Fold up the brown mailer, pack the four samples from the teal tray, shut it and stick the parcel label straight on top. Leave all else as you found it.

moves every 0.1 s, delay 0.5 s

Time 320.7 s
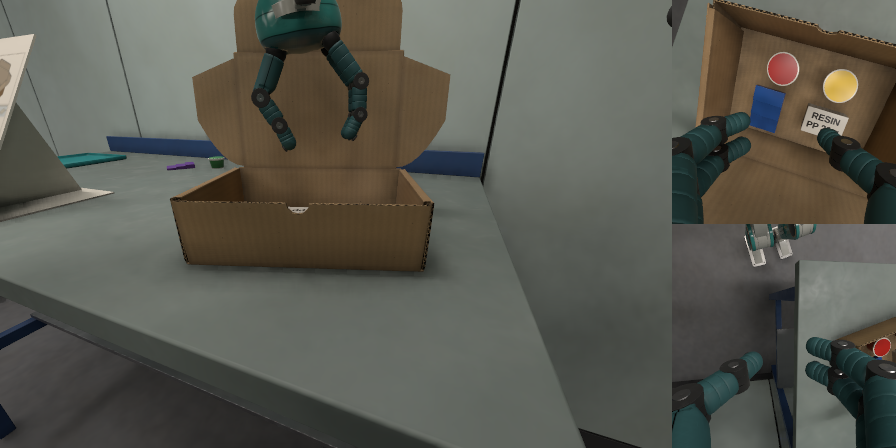C523 R554493292473596497412476541037t500473646i512526646m488526647e627460253 L490504337523597494405521476054t500536646i512465647m488465646e417467298 E504522

R481492546492525521500e492512510 L453481502488474479500t500489497i500509498m500509498
R486489546488523523500e490512512 L464480512484475478500t500497500i500502500m500502500
R491485547484521524500 L477478523480477477500t500504501i500498501m500499501
R495482548480519525500 L491479534476481477500t500506502
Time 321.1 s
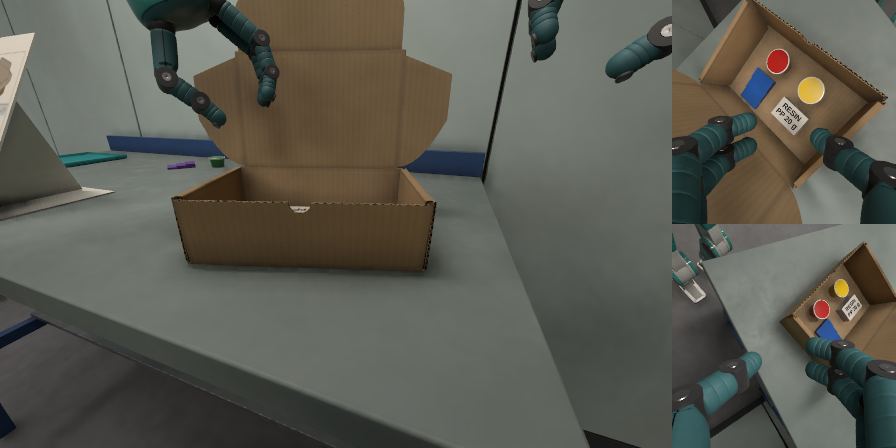C523 R544490313445584506444459572037t500472646i512526646m488526647e625467259 L468496335553585498432541439042t500529645i512471646m488470646e389470284 E504522

R498477547479517527500 L500477542475483477500
R498477545478516527500 L506478544474484477500
R495478541479514525500 L511480540476486478500t500499500i500501500m500501500
R484484529486510517500 L521486527483490485500t500496499i500503499m500503499e522503518
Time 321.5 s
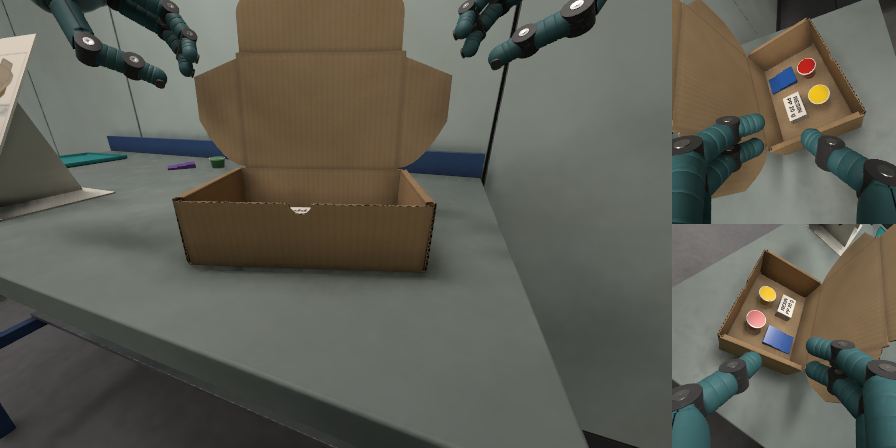C523 R537486333424564515486462592037t500472646i512526646m488526647e620473265 L453486340577564506474539411034t500525645i512475646m488474646e378472273 E504522

R472493515493505508500t500502500i500498501m500498500 L530493513492495492500t500497500i500503500m500503500e513501510
R466497506498502503500t500505499i500498500m500496499 L534496503498498497500t500494498i500505499m500505499
R468500502t500502500i500498500m500498500 L531500499t500499500i500501500m500501500
R480500501t500505499i500496499m500496499 L520500498t500494499i500504499m500504499
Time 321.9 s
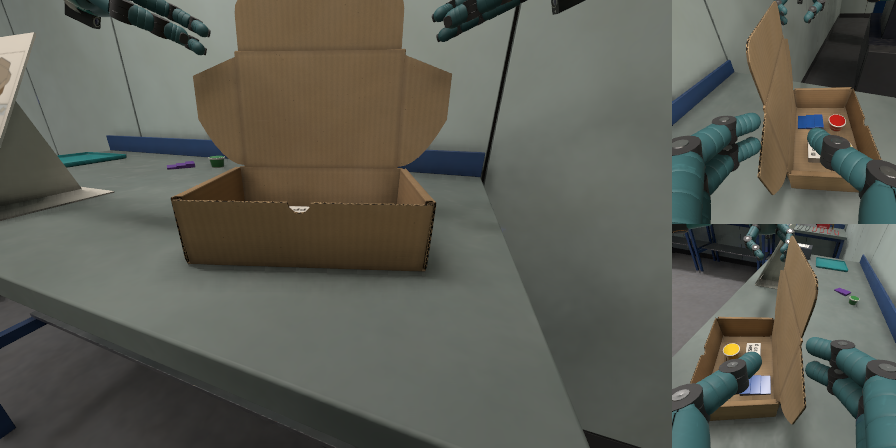C523 R535475352409536519518495598037t500472646i512526646m488526647e610478274 L455475358593536506505505400038t500528646i512473647m488473647e390475283 E504522

Rt500499500i500499500m500501500 L507500499t500502501i500499501m500499501
Li500499501
hold
hold
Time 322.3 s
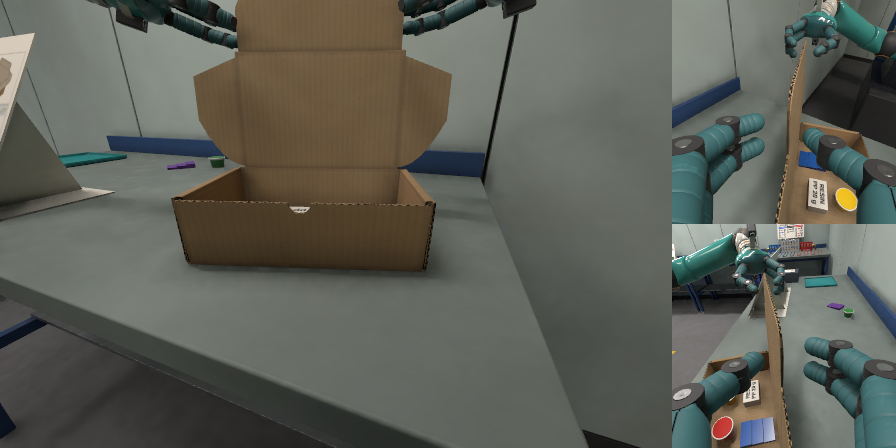C523 R522473357407530521523503597032t500476645i512525646m488523646e603479279 L469473361595530508509497400029t500523644i512477646m488477646e395476287 E504522

hold
hold
R501499500
hold
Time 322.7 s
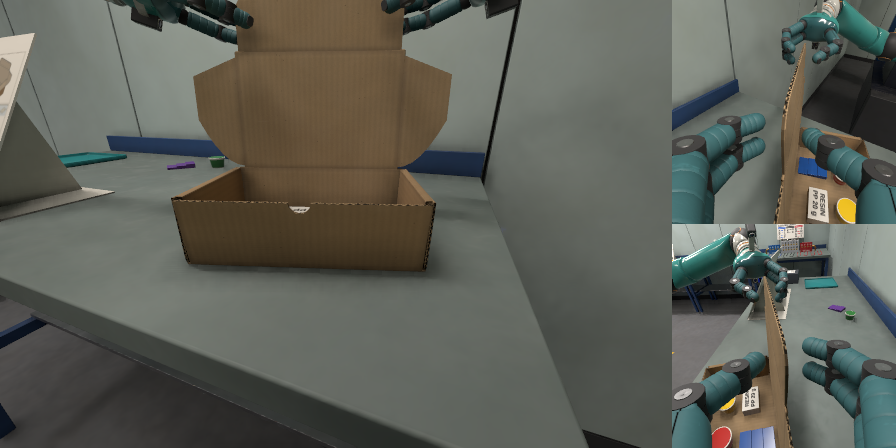C523 R521473357407530521523502597032t500475645i512523646m488524646e602479279 L470473361595531508509498400032t500525645i512476647m488476647e395476287 E504522

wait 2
R501501499499501500500t500504500i500496500m500496500 L499498500499500500500t500495500i500505500m500506500
R502501498 L499496500
R502501498t500504500i500496500m500496500 Li500505500m500506500
Rt500504500i500496500m500496500 L499499500t500495500i500506500m500506500
Rt500504500i500496500m500496500 L499500500i500505500m500506500
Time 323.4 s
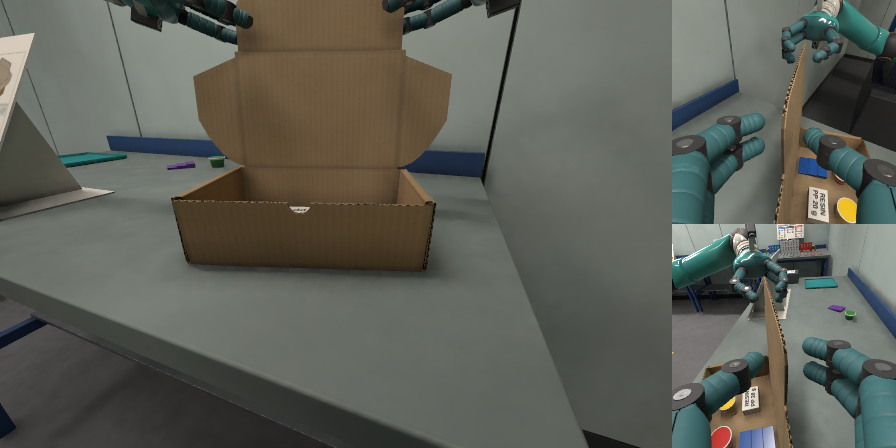C523 R521473357407530521523502597032t500475645i512523646m488524646e602479279 L470473361595531508509498400032t500525645i512476647m488476647e395476287 E504522

Rt500504500i500496500m500496500 Lt500496501i500506500m500506500
Rt500504500i500496500m500496500 Lt500496500i500506499m500506499
Rt500504500i500496500m500496500 Lt500495500i500506500m500506500
Rt500504500i500496500m500496500 Lt500494500i500505500m500506500
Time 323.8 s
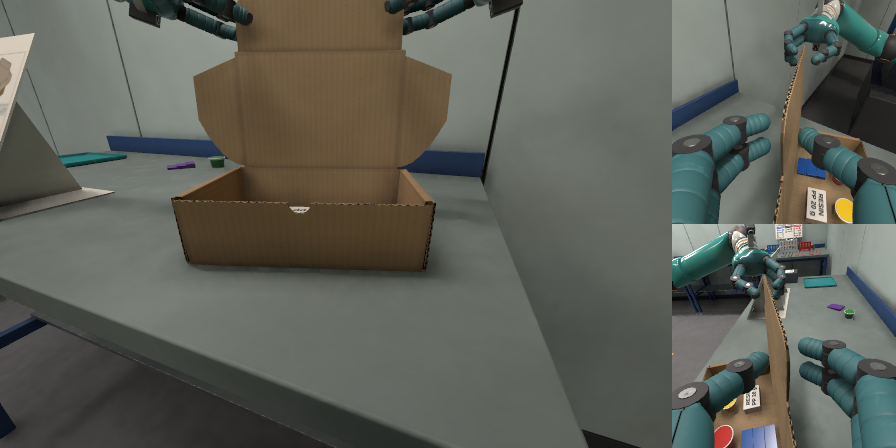C523 R521473356407531522524503597023t500480645i512519646m488519646e603479279 L470472361595531508509497400020t500519645i512482647m488483647e395476287 E504522

Rt500504500i500496500m500496500 Lt500495500i500505500m500505500
Rt500504500i500496500m500496500 Lt500495500i500505500m500504500
Rt500504500i500496500m500496500 Lt500495498i500503499m500504498
Rt500504500i500495500m500496500 Lt500486493i500510495m500512494
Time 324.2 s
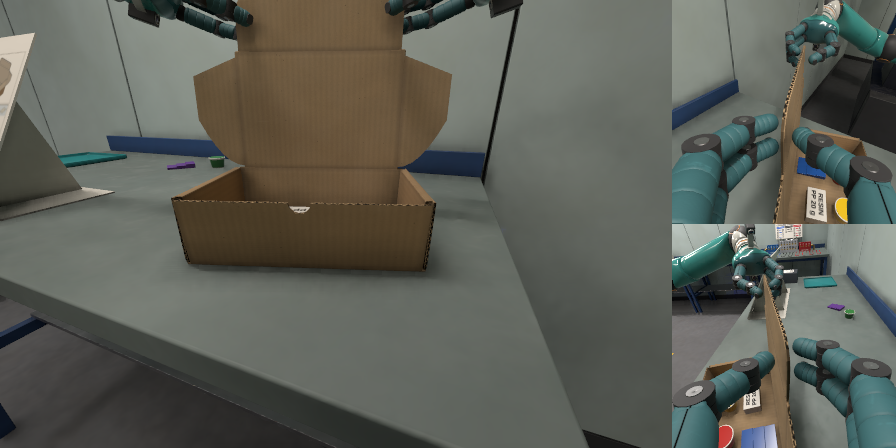C523 R521473356407531522524503597013t500485645i512514646m488515646e603479279 L470472361595531508509497400007t500514646i512489646m488490647e395476287 E504522

Rt500504500i500500501m500495500 Lt500478487i500516491m500519490
Rt500499500i500501500m500495500 Lt500476485i500518490m500520489
Rt500504498i500495498m500496498 Lt500476486m500521489
Rt500514492i500487494m500489494 Li500518490
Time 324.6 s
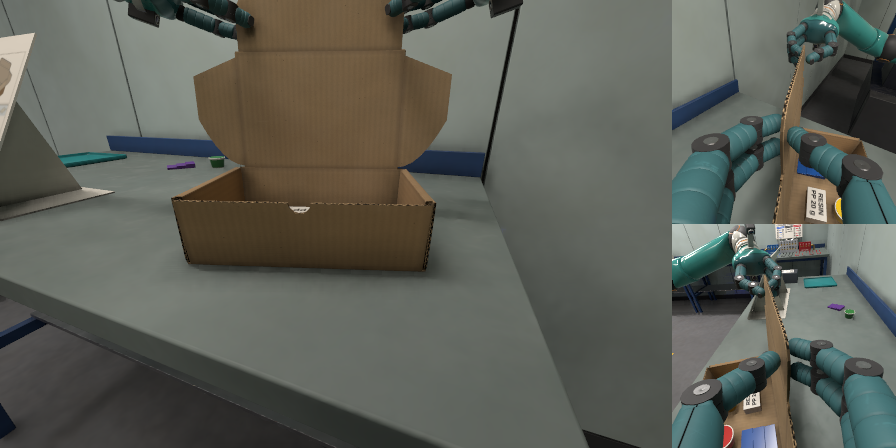C523 R521473356407531522524503597004t500490645i512510647m488510646e603479279 L470472361595531508509497400000t500510646i512493647m488493647e395476287 E504522

Rt500523487i500481491m500483491
Rt500524485i500481490m500482490
Rt500523487
L500500500
hold
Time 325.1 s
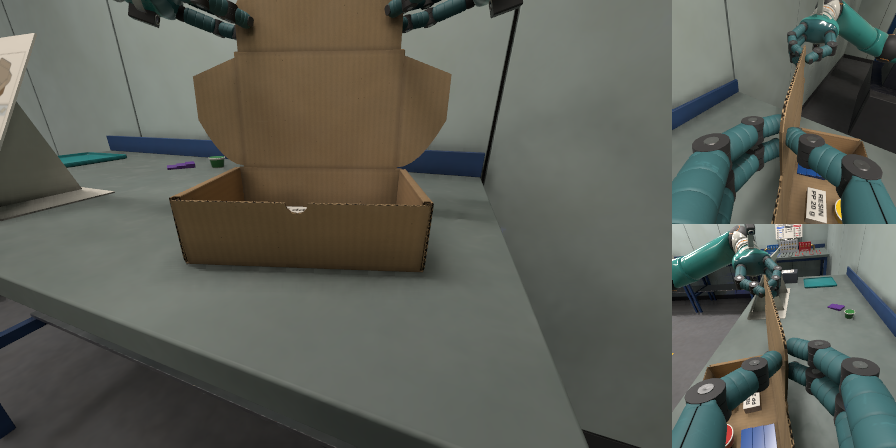C523 R521473356407531522524503597000t500491645i512508646m488507647e603479279 L470472361595531508509497400000t500508645i512494646m488494646e395476287 E504522

hold
R501500500502499500500e502497499 L500500499502500500500
R502502495513496497500 L502501494514504501500
R504503489526492494500 L503502489526508502500
R506504486532490492500 L504503486532510503500
R507506487533490492500 L505505487533511504500
R507508489532490492500 L505507488533511504500e493509493
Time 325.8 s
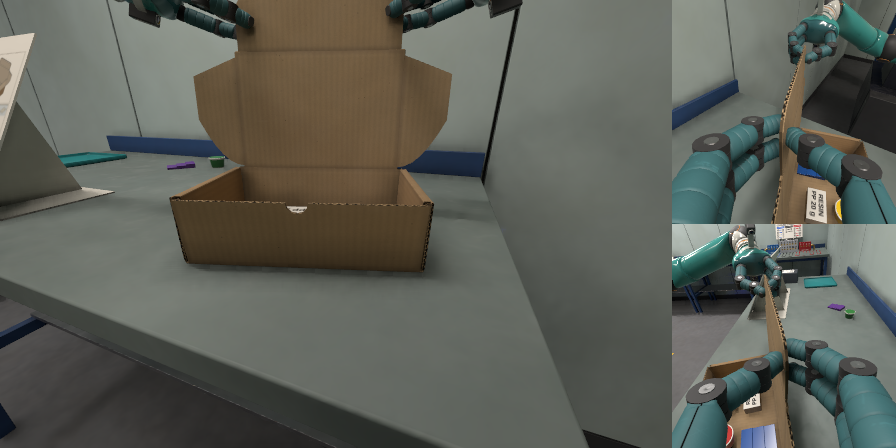C523 R521473356407530521523502597000t500493644i512507646m488507646e604479279 L470472361595531508509498400000t500508645i512494646m488494646e395476287 E504522

R508510490533490491500i500479490m500485492 L506509489534510504500
R508512490533491491500e509511490 L506511490534510504500i500521490m500518490
R509513491533491491500e509512489 L507513490534510505500
R510513492533491491500e507513490 L507514491534510505500
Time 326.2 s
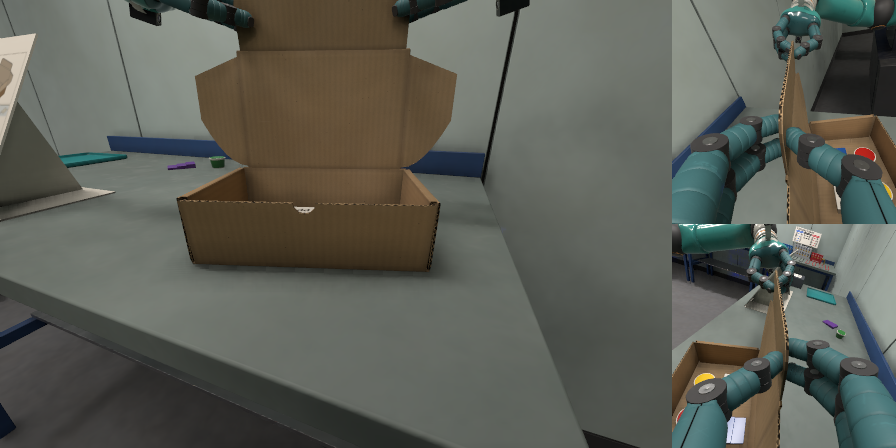C523 R523474351407530522508460591000t500493644i512508646m488505645e607483276 L472472355595530508495540408000t500508645i512492646m488496646e392480285 E504522

R509513493533491491500e506514490 L507514492534510505500
R508512495534492490500 L506514494533508505500
R508512496534493490500 L506515495533507506500
R508512497533493490500 L506515497534507506500
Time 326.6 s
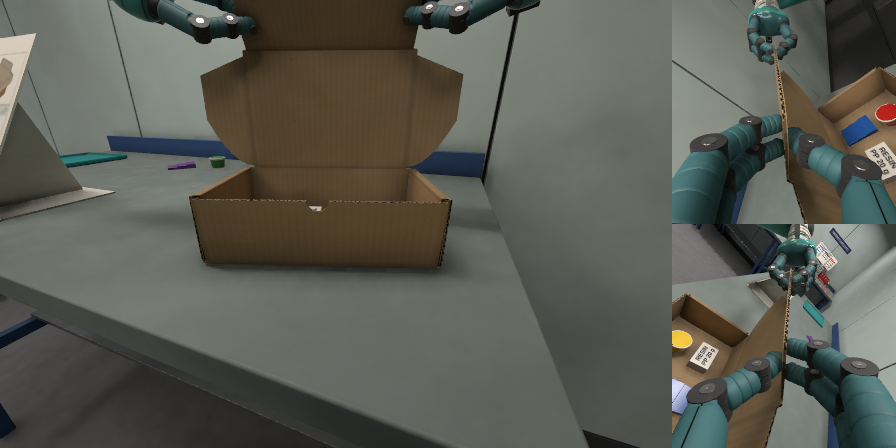C523 R525477346407530523490422562000t500492645i512508646m488506646e610488272 L474475351595530510481579441000t500508645i512493646m488495646e390485282 E504522

R508511498533494490500t500524485i500481490 L505516498534507507500
R507510500533495489500 L504516500534506507500e500513494
R505509502534495489500 L502516501534506508500
R504508504534495489500m500486494e502509493 L501515503533505509500
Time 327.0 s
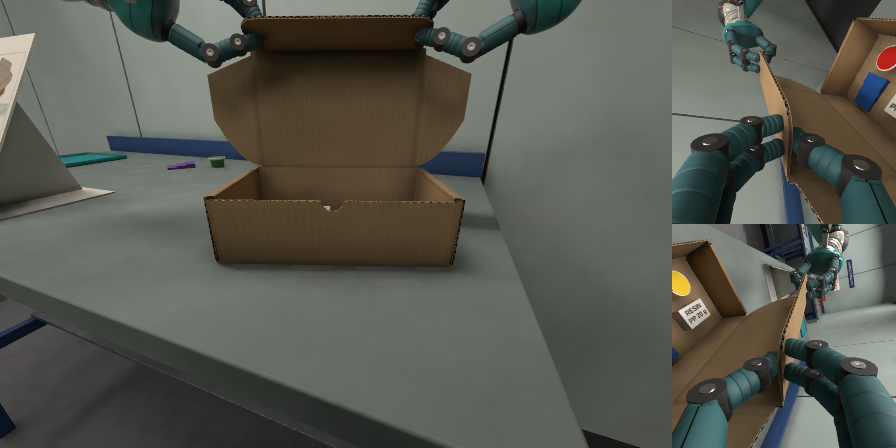C523 R528482343408530526473405515000t500492645i512507646m488505645e612494267 L477480347594530513471595489000t500509645i512493646m488495646e389492279 E504522

R503508505531496489500 L500515504531504509500
R502504503519498492500 L499512503519503506500
R502499501505500497500t500520489i500485493m500491496 L499508502504501503500t500480489i500516492m500514494
R502494499487502504500t500507497i500495498m500497499 L499502499485498499500t500493497i500506498m500505498
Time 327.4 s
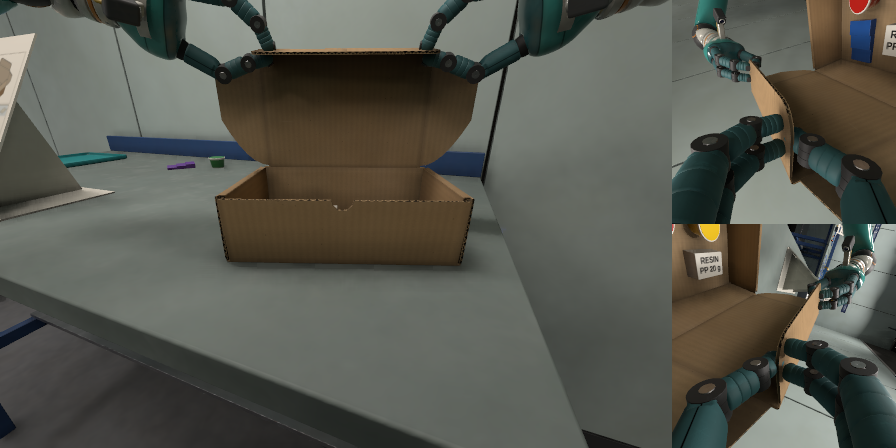C523 R530487343410530533458418461000t500491645i512507646m488505645e613501264 L479484347593529521465582545000t500509645i512492647m488495645e389498277 E504522

R502489497471503510500t500499500i500501500m500501500 L499498497469497496500t500501500i500499500m500499500
R502487497463504512500t500498500i500503500m500502500 L499494497461496495500t500502500i500498500m500498500
R501487498462504511500t500501499i500501500m500501500 L499493497459496495500t500500499i500501500m500501500e499480508
R501487499462504510500t500501499i500502500m500501500 L499491498460496495500t500501500i500501499m500501499e500481509
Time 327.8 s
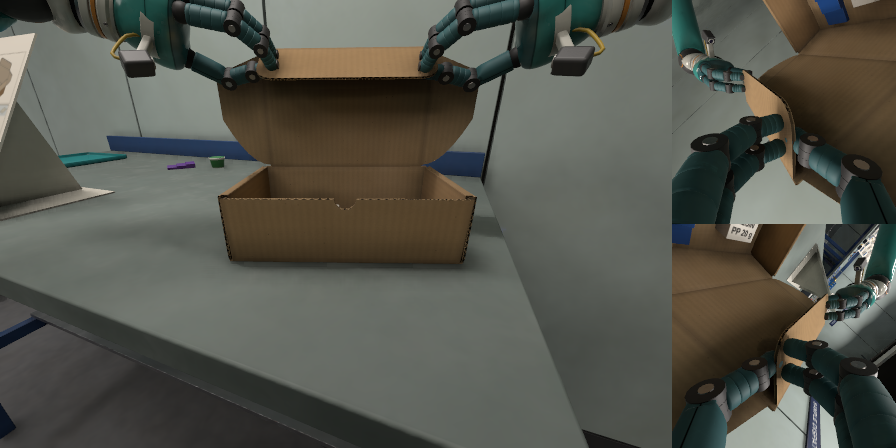C523 R530489344412529537454432444000t500490646i512507646m488504645e613503262 L480486348593527525463568563000t500509646i512492647m488495645e390502275 E504522

R503487499462505510500t500498499i500504500m500504500 L498490500460495495500t500504500i500498499m500499499e502483508
R509488500463507509500t500488499i500513500m500514501 L492490502461493495500t500513500i500488498m500488499e499484505
R517488501467508508500t500483499i500516501m500518502 L483489503466492496500t500515500i500483499m500481499e494484500
R528494500478506505500t500488500 L471494503476494498500i500488500m500481499e490489495
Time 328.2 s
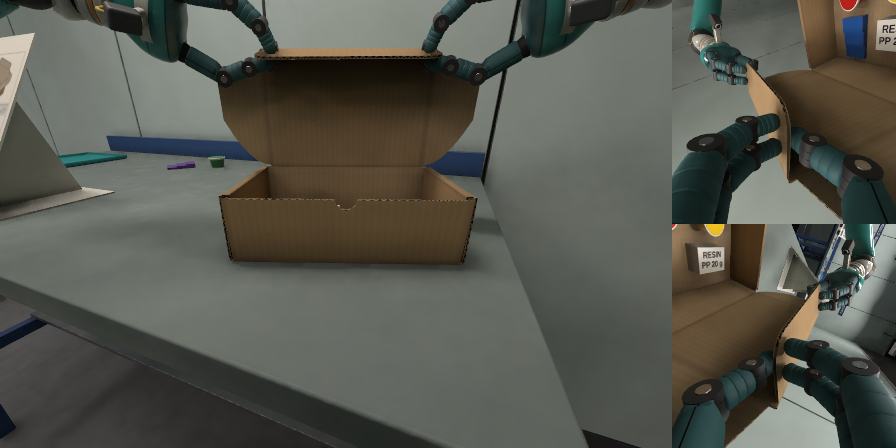C523 R530485342409530528465408486003t500487646i512509646m488506645e613498265 L479483347594530516467592520004t500511646i512489648m488491647e390496278 E504522

R536497499t500499500i500503500m500505501 L464496503t500502500i500498500m500494500e489492493
R532500500509495495500t500498500i500505500m500506500 L468500505509505504500t500504500i500497500m500497501
R523502503523489488500 L478502506525512509500m500500501
R513502504530485484500 L487502506532515512500
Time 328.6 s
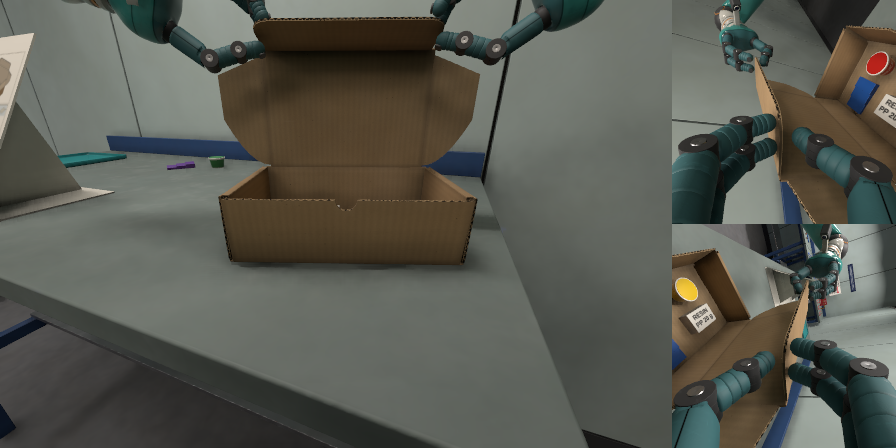C523 R535479342407531521479410540024t500477645i512519646m488517646e614491266 L475478347595531508474590464024t500521646i512479646m488481646e389489280 E504522

R508503504532484484500m500502500e495489508 L492503505534516512500
R506503503533484484500 L494503504534517512500t500501500
R506503503532483484500 L496503504533517511500
R506503504531482485500 L495503504533519511500
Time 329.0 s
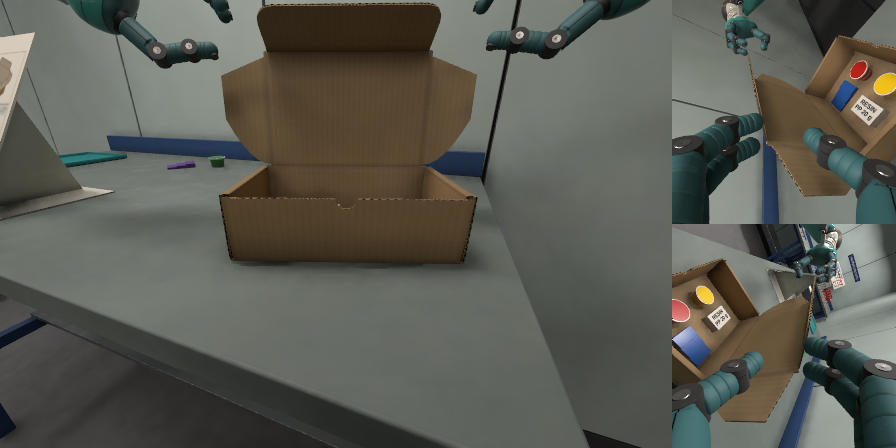C523 R548479343409537519468409524038t500472645i512527647m488526646e617488265 L461478349593537505465591481039t500528646i512473646m488472646e387486279 E504522

R506503504531481485500 L495503504533520511500e506491506
R505503503530479485500 L495503504532521511500e506490506
R505503503530478485500 L495502504531522511500e507491507
R505504504529477485500 L495503504530523511500e507492507
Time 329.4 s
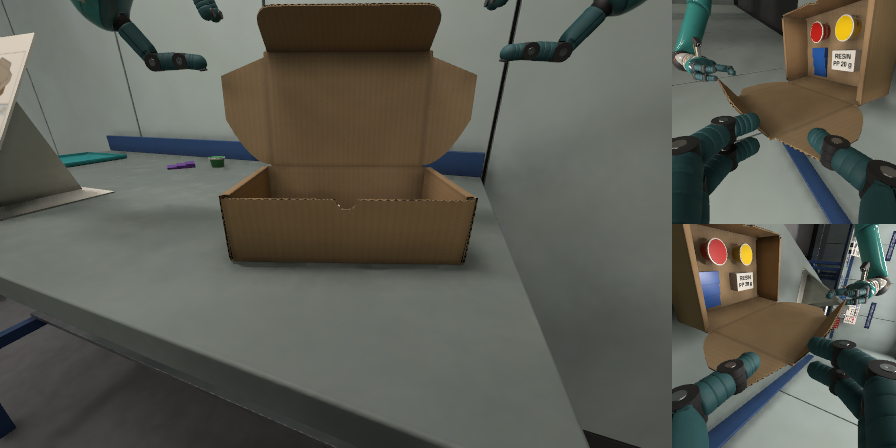C523 R551480344414548516449417477040t500471645i512528647m488527646e615484269 L459479351587548504453583530040t500529646i512472646m488472647e391483283 E504522

R505503504528477485500 L495503504529523511500
R505501503529477485500 L495502504530524511500
R505503503526478486500 L496503504528523511500
R503502501516486491500 L497502502517514507500
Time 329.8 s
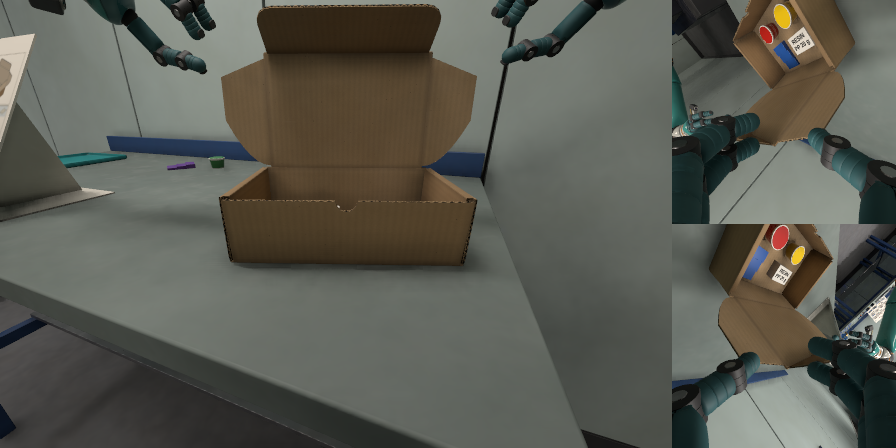C523 R554482345421560515449450430040t500471645i512528647m488528646e612482272 L456481353580560504460549577040t500529646i512472646m488472647e394480286 E504522

R501501501506495497500 L499501501506505502500
hold
hold
hold
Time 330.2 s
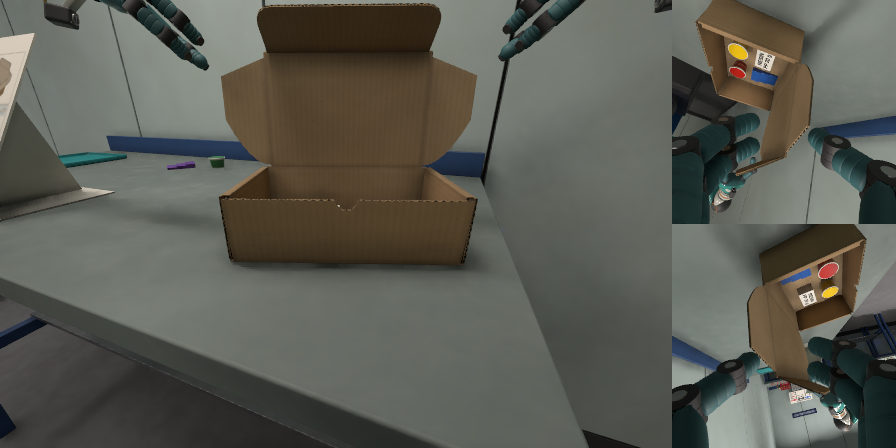C523 R557483347430570515473494404040t500471645i512528647m488528646e610478274 L454482355571570505487506599040t500529646i512472646m488472647e396477288 E504522

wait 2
L501499499
hold
L500500500
hold
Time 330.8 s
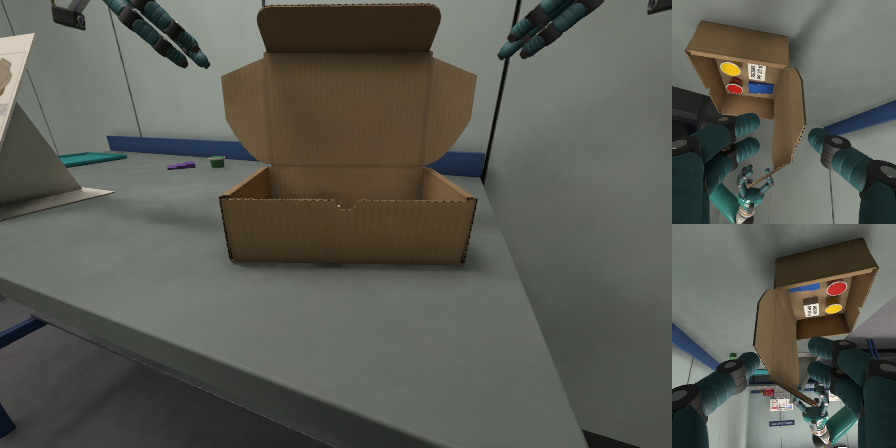C523 R557483347432571516477499403040t500471645i512528647m488528646e610478274 L453482355570571506491500600040t500529646i512472646m488472647e396477288 E504522

hold
R495505511501499500500t500502500i500498500m500499500 L506506508500499500500
R490511521501498500500t500510498i500492498m500493499 L512512515501498500500t500495500i500504500m500504500
R486516522t500502500i500497500m500498500 L516516515501498500500m500505500
R484517516500499499500t500509497i500492498m500492498 L515516510i500504500
R483517509t500499501i500500501m500499501 L516516504t500494498i500504499m500505499
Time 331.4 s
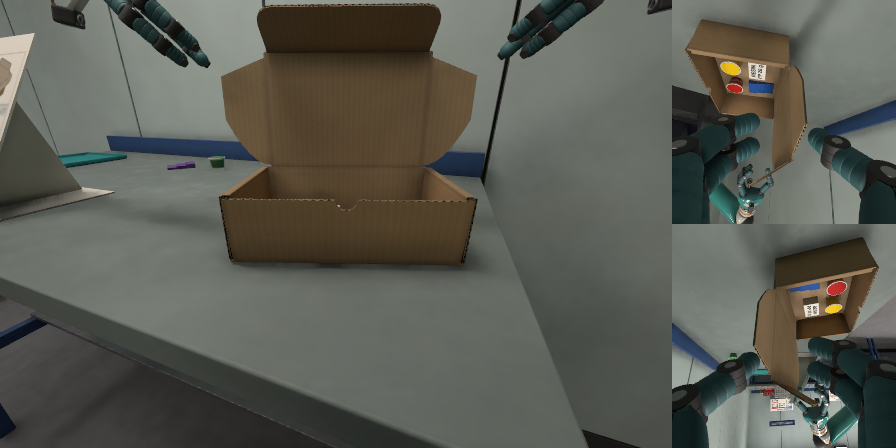C523 R557483347432571516477499403040t500471645i512528647m488528646e610478274 L454482355570571506491501600040t500529646i512472646m488472647e396477288 E504522

R484516505t500504500i500497500m500497500 L515515502t500497500i500503500m500503500
R490511502t500499502i500499501m500499501 L509509501t500496500i500504500m500504500
Rt500503501i500496500m500496500 L503503501t500497501m500504501
Rt500503501i500496501m500496501 Lt500496500i500504500m500504500
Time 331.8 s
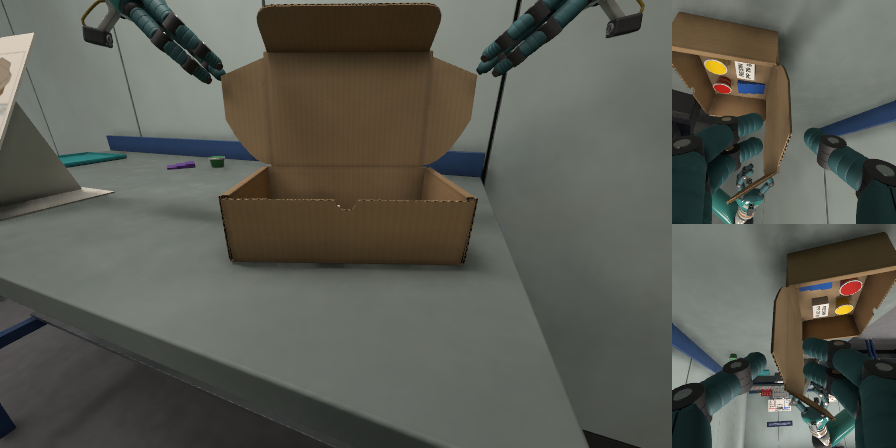C523 R551490355431571514480500402026t500479644i512521646m488522645e602478279 L460489360570571508489500599031t500524646i512476646m488476646e401479290 E504522

Rt500505500i500495500m500496500 Lt500495500i500504500m500505500
Rt500505500i500495500m500495500 Lt500495500i500504500m500505500
Rt500505500i500494500m500495500 Lt500496500i500504500m500505500
Rt500505500i500495500m500495500 Lt500495500i500504500m500505500
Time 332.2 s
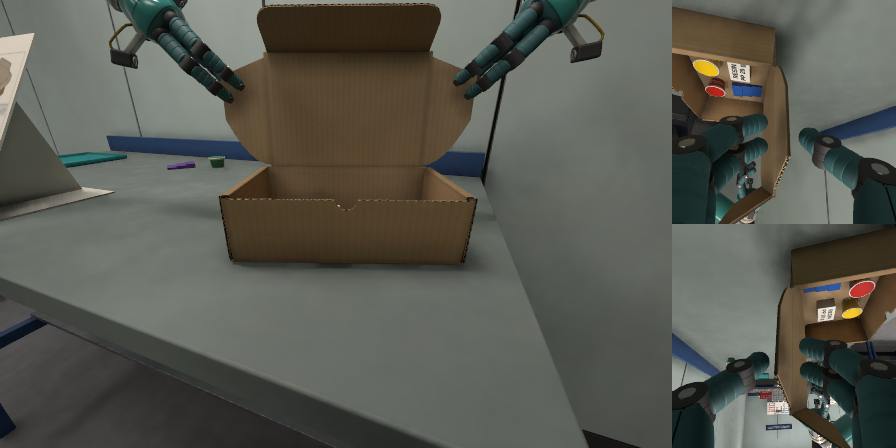C523 R547494356432572514480500402023t500480645i512519646m488519646e600481280 L464492361570571508489500599022t500519645i512480646m488481647e402481291 E504522

Rt500505500i500495500m500495500 Lt500495500i500504500m500505500
Rt500505500i500495500m500495500 Lt500495500i500504500m500505500
Rt500505500i500495500m500495500 Lt500495500i500504500m500505500
Rt500505500i500494500m500495500 Lt500495500i500504500m500501499
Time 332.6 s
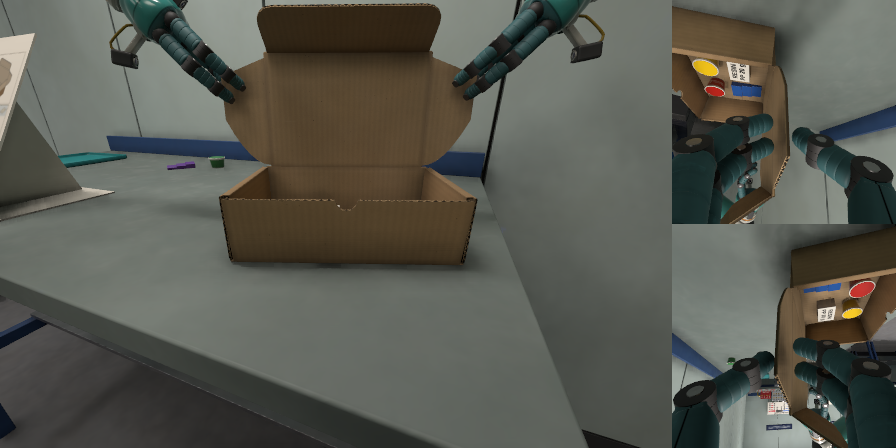C523 R547494356432572514480500402013t500485645i512514647m488515647e600481280 L464492361570571508489500599012t500514645i512484646m488486647e402482291 E504522

Rt500505498i500496498m500496498 Lt500501500i500504500
Rt500514492i500489494m500489494 Li500504500m500501499
Rt500523485i500483490m500482490 L501501500t500495498i500502499m500504499
Rt500524485i500481490m500481490 Lt500483492i500508496m500512495
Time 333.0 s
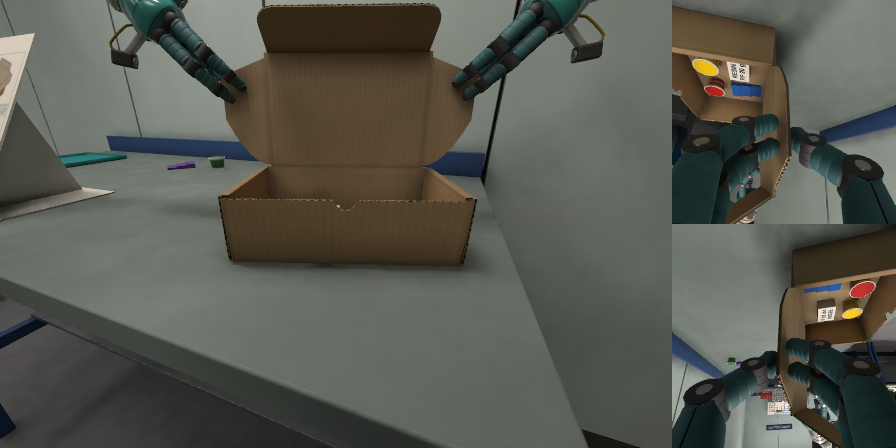C523 R547494356432572514480500402002t500490646i512508647m488509647e600481280 L464492361570571508489500599003t500509646i512489646m488490647e402481291 E504522

R500500500 Lt500475487i500514493m500518492
Lt500475485i500518491m500520490
R499501499500502500500 L500500499500497500500
R497501493499512500500e517507488 L502500493499487501500m500520490
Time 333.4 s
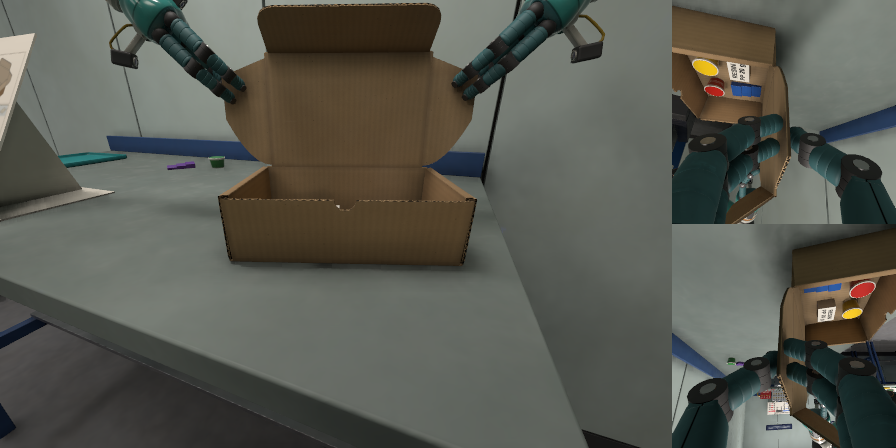C523 R547494356432572514480500402000t500493645i512506646m488507646e600481280 L464492361570571508489499599000t500508645i512492646m488490646e402482291 E504522

R495501486497522500500 L504500485497478501500
R492501481497527500500 L506500481497473501500e470505478
R491502481497528500500 L508501481497472500500
R489502483497528500500 L510500482497472500500
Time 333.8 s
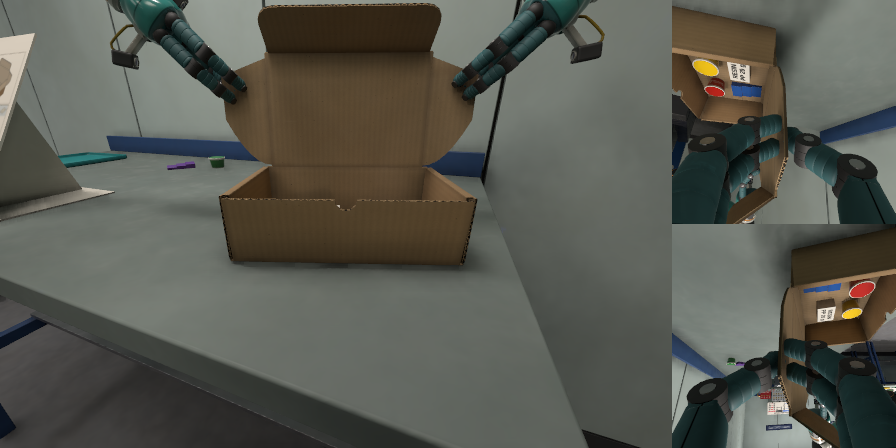C523 R547494356432572516476500403000t500493645i512506646m488507646e600481280 L464492360569571511485500599000t500506645i512492646m488491646e402482290 E504522

R488502484497528499500 L511500483498471501500
R487502485497528499500 L512500485498471501500
R487502487498528499500 L512499486499472500500
R487502488498529499500 L513499487499472501500
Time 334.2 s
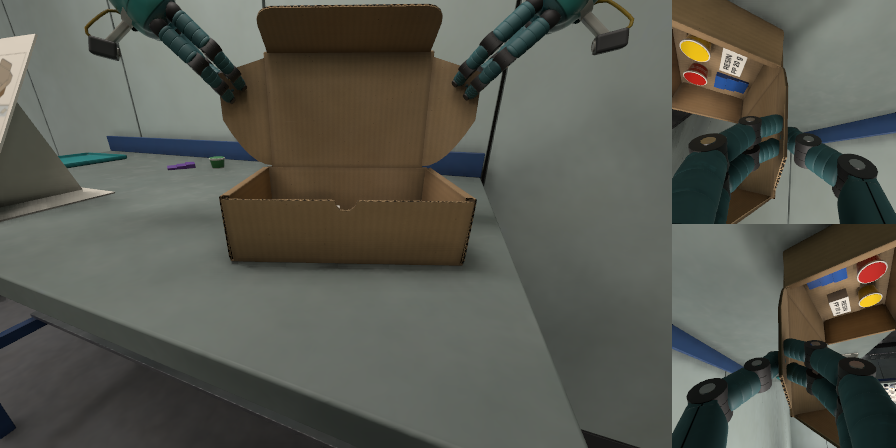C523 R545494350442573537444498417000t500493645i512506646m488507646e612485271 L465492355561573531452502588000t500506645i512492646m488491646e390484282 E504522

R486502488498529499500 L514499487499471502500
R485502490499528498500 L515499489499471502500
R484503492499528498500 L517499491499471502500
R480503495498528498500 L521499494499472502500
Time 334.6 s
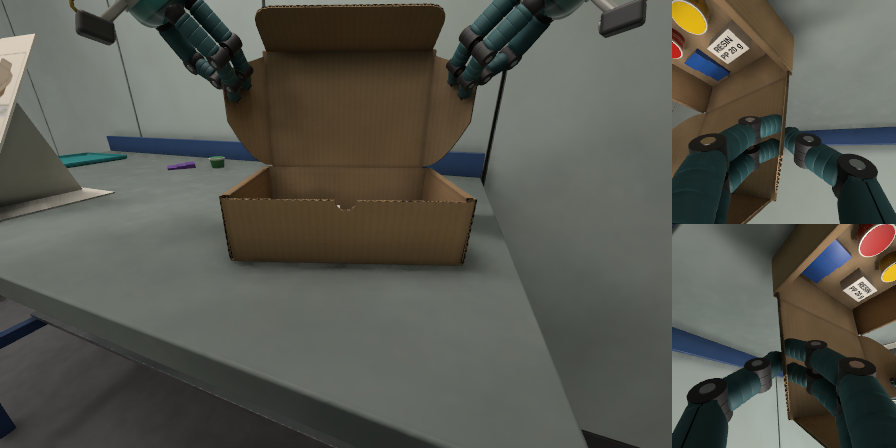C523 R541494344463574556415497447000t500493644i512507646m488507646e614483269 L469493348542574552420503560000t500506645i512492646m488491646e388482281 E504522

R475503499498527498500e454483529 L525499498500474502500e546482526
R472503507499520498500i500480489m500483492e459474524 L528500505500481502500t500477486i500519490m500518491e541473521
R473503513499511498500e466479517 L527499511500489501500i500521489m500516492e534473514
R482503510i500476487m500487494e478491509 L520500508i500524487m500514493e521484508
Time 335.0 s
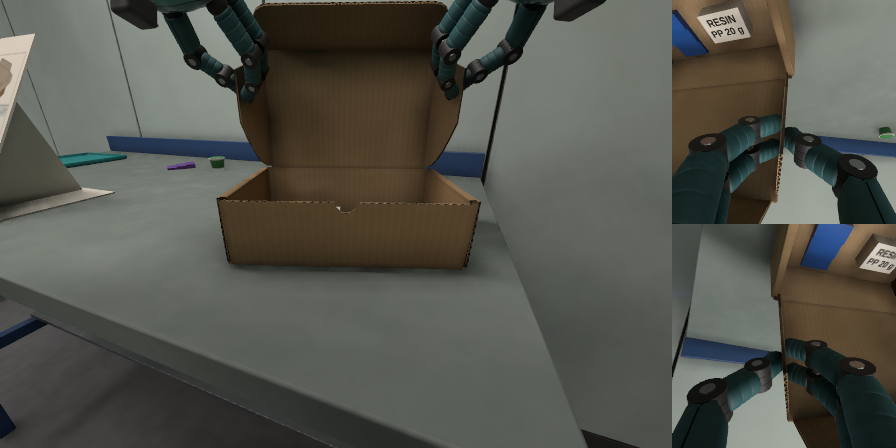C523 R536494340490575566401498487000t500493644i512507646m488507645e605481278 L474493344514576564402501521000t500506645i512492646m488492646e399479289 E504522

R492504503t500518491i500480491m500492496e494497503 L509501502t500481490i500520490m500509495
R503504493499496500500t500507497i500492497m500498499e513492496 L497500493499505499500t500493497i500507497m500502499
R513503486499492500500t500499500i500500499m500502500e528491488 L486499487499508499500t500500499i500500499m500498500
R521499486499485501500t500498500i500501499m500503500e541495480 L478495487500515499500t500502500i500498500m500497500
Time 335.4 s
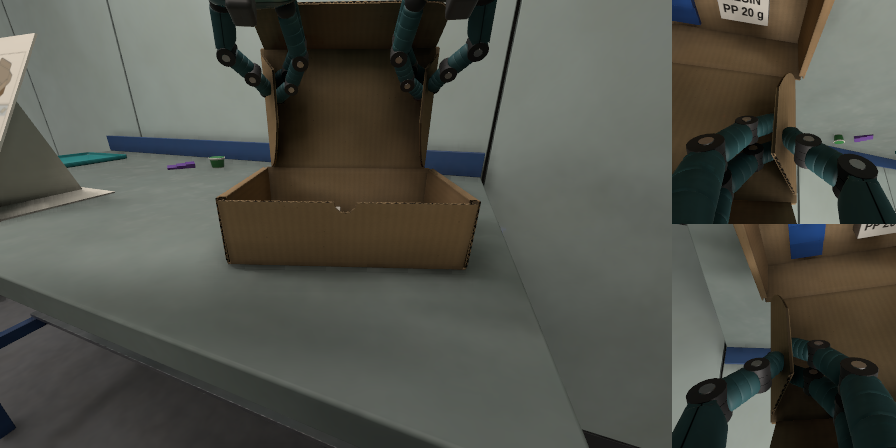C523 R527493343513575565402501519000t500492644i512510648m488503645e588473288 L482492346493575566400499490000t500506645i512488648m488495645e416471298 E504522

R524493486499480501500t500501500i500501500m500500499 L475490488500520499500t500499500i500499500m500500499
R522482481500481501500t500500499i500502500m500500499 L477481483500519499500t500500499i500498500m500500499
R516471477500486503500t500494500i500507500m500506500 L482471479500514498500t500507500i500494500m500495500
R515472481495494510500t500483500i500514499m500518500 L484473483494505490500t500518499i500487499m500484500
